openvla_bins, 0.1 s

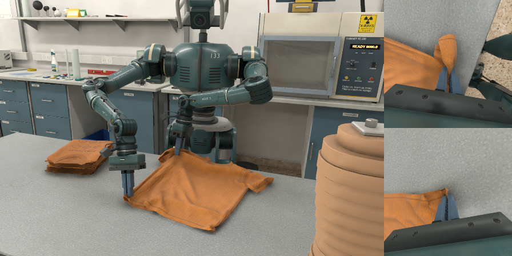R -202 206 920, 6 100 -7, -93 8 37, 3. L -58 99 1188, -18 98 12, 32 -6 95, 6. Base. Camera 1302, 2 -96 -29

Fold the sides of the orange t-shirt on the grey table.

128 128 128 128 128 128 0 128 130 129 129 128 127 17 128 128 128
